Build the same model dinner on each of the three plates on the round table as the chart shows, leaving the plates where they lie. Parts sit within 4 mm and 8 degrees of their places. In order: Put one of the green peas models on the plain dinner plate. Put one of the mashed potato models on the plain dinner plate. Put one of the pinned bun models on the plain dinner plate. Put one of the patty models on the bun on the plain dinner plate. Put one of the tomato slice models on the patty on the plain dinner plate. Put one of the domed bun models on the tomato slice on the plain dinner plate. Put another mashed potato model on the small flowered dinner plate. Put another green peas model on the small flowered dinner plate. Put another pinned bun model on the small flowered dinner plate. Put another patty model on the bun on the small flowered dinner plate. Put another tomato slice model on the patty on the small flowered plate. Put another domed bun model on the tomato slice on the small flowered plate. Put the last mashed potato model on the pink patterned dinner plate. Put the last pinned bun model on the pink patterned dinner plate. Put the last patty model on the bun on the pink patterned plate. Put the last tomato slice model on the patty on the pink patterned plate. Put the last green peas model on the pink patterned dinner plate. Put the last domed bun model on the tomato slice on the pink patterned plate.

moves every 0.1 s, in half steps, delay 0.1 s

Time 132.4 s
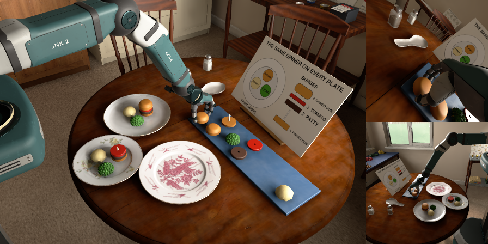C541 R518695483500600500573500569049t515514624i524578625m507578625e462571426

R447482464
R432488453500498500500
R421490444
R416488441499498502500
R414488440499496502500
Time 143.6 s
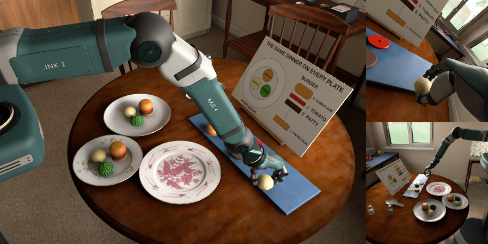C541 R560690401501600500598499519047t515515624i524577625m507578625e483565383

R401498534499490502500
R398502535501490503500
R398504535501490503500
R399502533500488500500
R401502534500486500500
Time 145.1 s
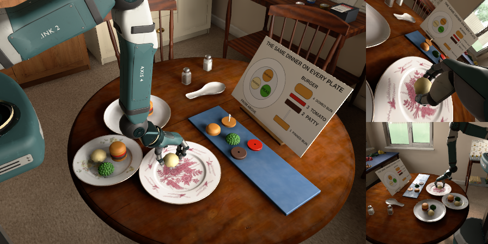C541 R489691423500600500586500550047t515515624i524577625m507578625e470550408

hold
hold
R499510502
R499522502
R499528502
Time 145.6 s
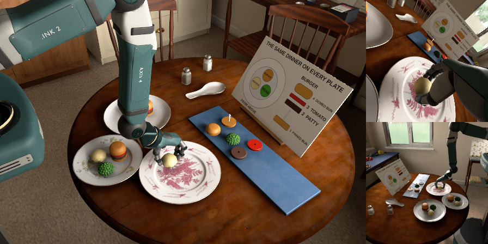C541 R489693424500600500586500551047t515515624i524577625m507578625e470551409

R500530500
R498526499
R498518499t500512499i500495500m500494499
Rt500504500i500498500m500498500
R500500500t500499500i500501500m500501500
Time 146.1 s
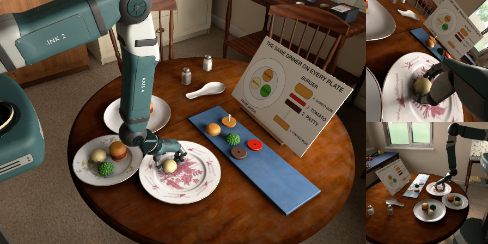C541 R489699424500600500586500551047t515515624i524577626m507578626e472558410

R500498500t500497500i500503500m500503500
Rt500496500i500504500m500504500
Rt500497500
Rt500499500
R500498500i500501500
R500484500
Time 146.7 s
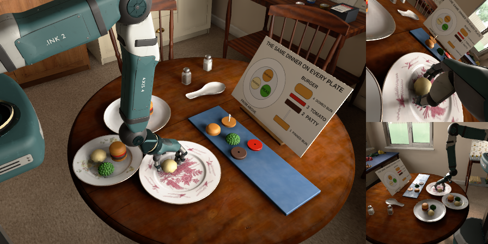C541 R489699424500600500586500551056t515511625i524581626m507582626e472558410

R502470501
R506462506
R512460512500498500500t500497500i500504500m500503500
R529468529
R544480547499496502500
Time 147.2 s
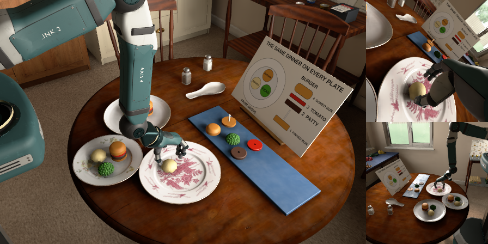C541 R490691425500600500586500551057t515511624i524583626m507583626e470551409

R561484562500494500500
R569482571500494500500
R575482577500496500500
R577484578500496500500
R576488575501496498500
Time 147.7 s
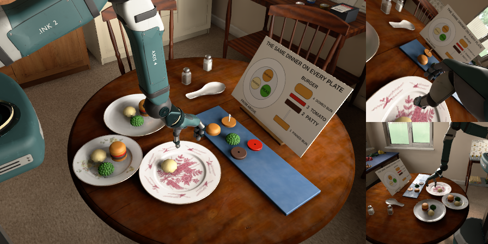C541 R506686442500600500584500555062t515509624i524586626m507585626e467548412

R576490575501496498500
R577488578501496498500
R575486577500496500500
R576488575
R576492573501498498500
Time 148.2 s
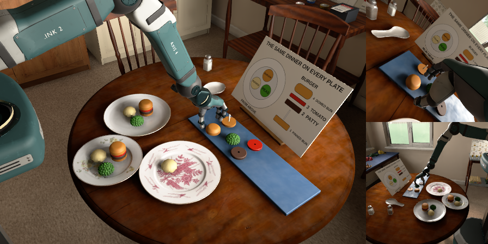C541 R527683463499600499581501558062t515508624i524586626m507585626e468556416

R566504562
R553516548501498498500
R539522532
R524520519
R511512509
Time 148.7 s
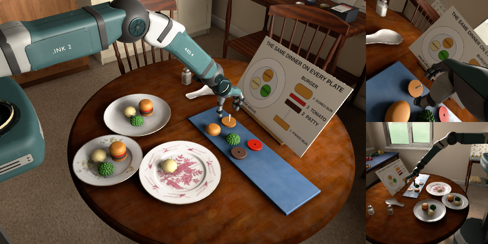C541 R543685478499600499580501560062t515508624i524586626m507585626e469574418

hold
hold
hold
R500510500
R500522500
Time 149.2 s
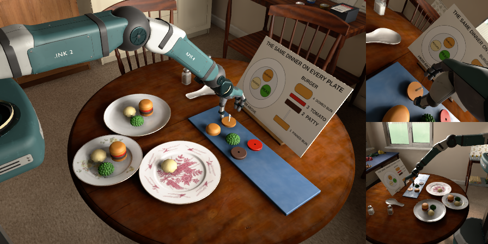C541 R545687479500600500580500560062t515508624i524586626m507585626e469578418

R500530500
R500532500
R500530500
R498530499
R500524500
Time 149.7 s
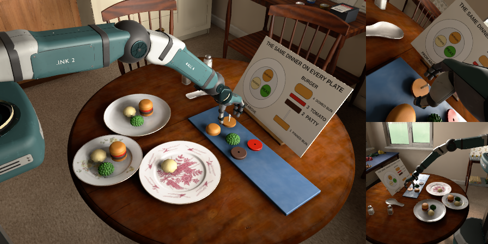C541 R545695479500600500580500560062t515508624i524586626m507585626e469586418

R500518500
hold
hold
Rt500505500i500496500m500495500
hold
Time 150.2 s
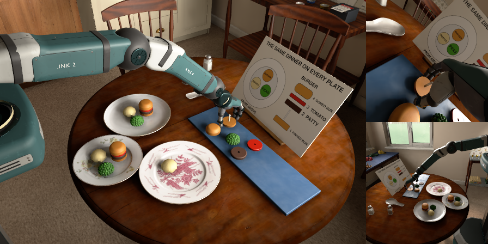C541 R545698479500600500580500560062t515509624i524586626m507585626e468590418

Rt500505500i500496500m500495500
Rt500504500i500495500m500494500
Rt500499500i500495500m500499500
Ri500495500
Rt500501500i500499500m500498499
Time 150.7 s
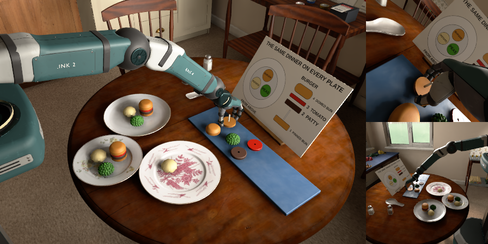C541 R545698479500600500580500560053t515512625i524579626m507580626e468590418

Rt501508500i499498500m500495499
Rt501514498i499496499m500493498
Rt501517498i499494499m500492498
Rt501515498
Rt500515498i499492499m499491498
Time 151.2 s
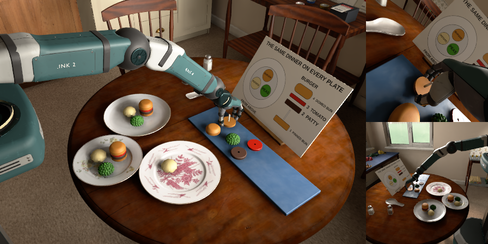C541 R545698479500600500580500560050t516514624i524578625m507578625e468590418

R501500498
hold
R500500500
R500498500
R500486500
R499474497
R491464488
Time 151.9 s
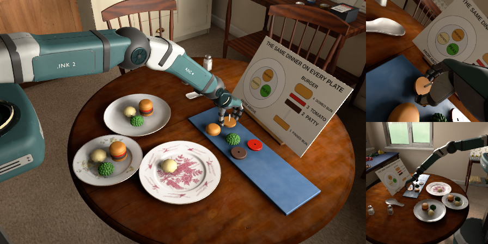C541 R545697479500600500580500560049t515514624i524578625m506578625e468589418

R481460473500502500500
R467462453500504500500
R455468439500504500500
R446476426499504502500
R442484422499506502500
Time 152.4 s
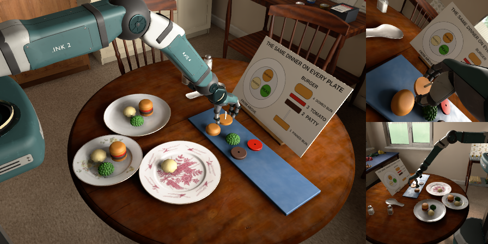C541 R538687470501600500582499558049t515514624i524578625m506578625e470568417

R441496419499506502500
R439506418499506502500
R440510416499508502500
R442510417499508502500
R444510418499508502500
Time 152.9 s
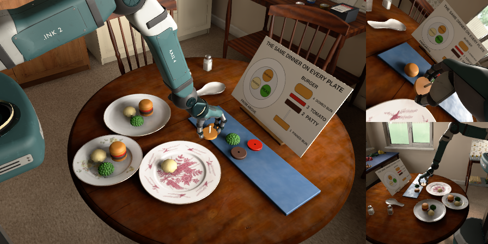C541 R522686448500600500585499553049t515514624i523578625m506578625e470553411

R446508422500508500500
R454508433500508500500t499515498i500493499m501492498
R463506445499506502500
R472506460499504502500
R481504473
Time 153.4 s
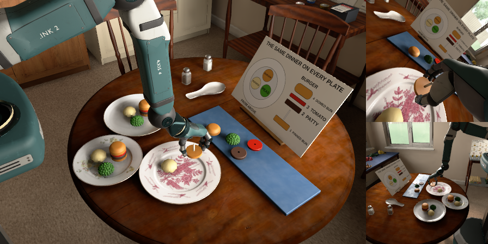C541 R508688429500600500589500547049t514514624i524578625m507578625e471549405

R490502485499502502500
hold
hold
hold
R500514500
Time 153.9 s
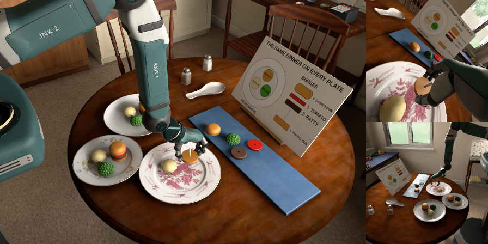C541 R506689425500600500589500545049t514513624i524578625m507578625e472549404

R500528500
R500536500t502515498
R500538500
R500532500
R500522500t501512499i499495500m500494499
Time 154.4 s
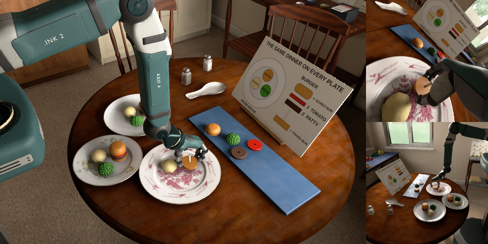C541 R506697425499600500589501545049t515513624i524578625m507578625e474556405

Rt500504500i500498500m500498500
R500500500t499499500i500501500m500501500
Rt499497500i500503500m500503500
Rt500496500i500504500m500504500
hold
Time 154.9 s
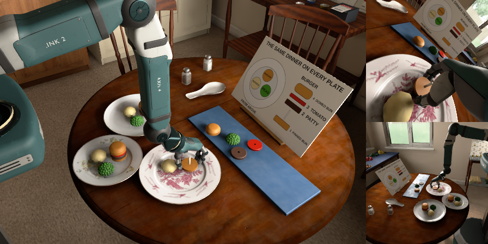C541 R506699425500600500589500545054t514511624i524580626m507580625e474558405

Rt500499500i500503500m500502500
R500496500t500501500
R500486500
R501474498t501501500
R506466497
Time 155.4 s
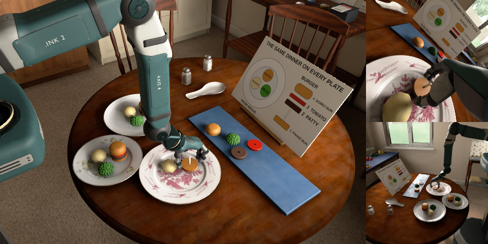C541 R506697425500600500589500545058t514510624i524583626m507583625e474557405

R515466495500502500500
R531478491500506500500
R548492489500508500500t500498500i499502500m499503500
R559500495500506500500
R567500505500504500500
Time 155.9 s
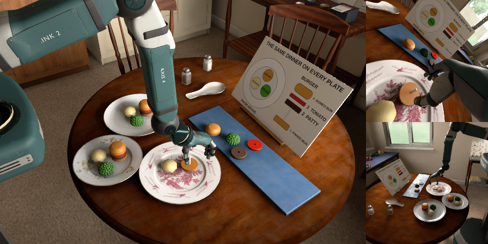C541 R514691424500600500591500541060t515509624i524584626m506584625e474552402

R576498521i500501500
R582494534
R585494541
R585494541
R575496538
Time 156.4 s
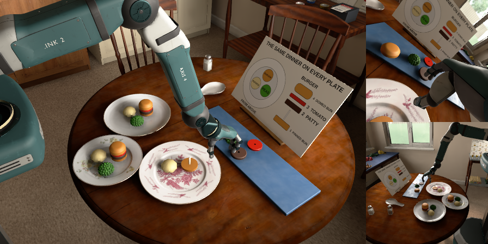C541 R535690431499600500592501540062t515508624i524585626m506586625e476557401

R563498530
R547498523
R530498513
R515498506
hold
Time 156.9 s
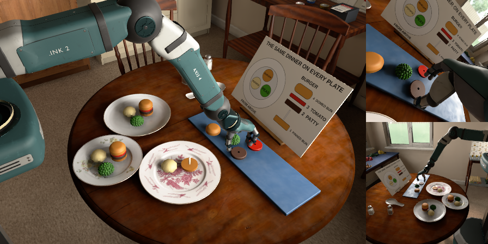C541 R548690438499600500591501540062t515508624i524585626m506586625e477565402

hold
R500500500
R500502500
R500512500
R500522500
R500530500
